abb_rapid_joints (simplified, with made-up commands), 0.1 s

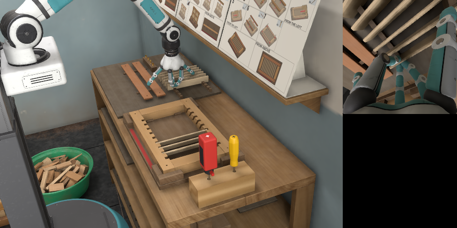R joints -13 58 87 9 33 96, 636 157 50, 2 9 -100, 1 -100 -9, 3, tips 0 -9 145, 107 -35 135, 6 7 146, -6 7 146, -107 -34 134. Torso joints 752. Base. Camera 105 -1463 882, 26 83 -50, 94 -34 -8
MoveAbsJ [-13.2,58.4,86.7,8.8,32.8,95.7], v10, fine, tool0;
g_MoveTo 2.5;
Set_thumb [0.0,-9.3,145.2];
Set_index [106.8,-34.7,134.6];
Set_middle [5.8,7.3,146.0];
Set_ring [-5.6,7.3,145.7];
Set_little [-106.7,-34.4,134.5];
Set_torso [752.0];
Set_base [0.0,0.0,0.0];

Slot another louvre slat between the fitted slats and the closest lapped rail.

MoveAbsJ [-13.1,55.7,88.2,8.5,33.9,95.8], v150, fine, tool0;
g_MoveTo 16.3;
Set_thumb [0.0,16.8,124.8];
Set_index [100.8,-32.7,139.6];
Set_middle [-8.8,-13.3,127.5];
Set_ring [8.9,-12.4,127.4];
Set_little [-100.6,-32.4,139.5];
Set_base [0.0,0.2,0.0];
